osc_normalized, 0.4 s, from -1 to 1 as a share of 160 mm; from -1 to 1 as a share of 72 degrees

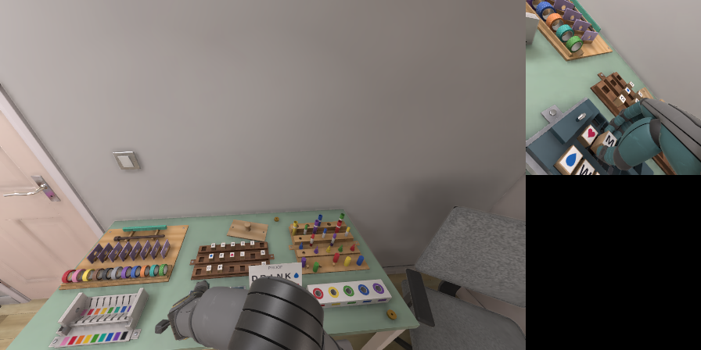R 312 323 58, 0 0 -100, 100 3 0, 17, tips 13 25 104, 18 54 105, 3 54 105. Base. Camera 28 152 723, 84 -8 -53, -9 -100 0

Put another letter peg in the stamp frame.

[0.001, 0.001, -0.054, 0.000, 0.000, 0.000, 0.94, 0.000, 0.000, 0.000, 0.000, 0.000, 0.000, 0.000, 0.000, 0.000, 0.000, 0.000, 0.000]
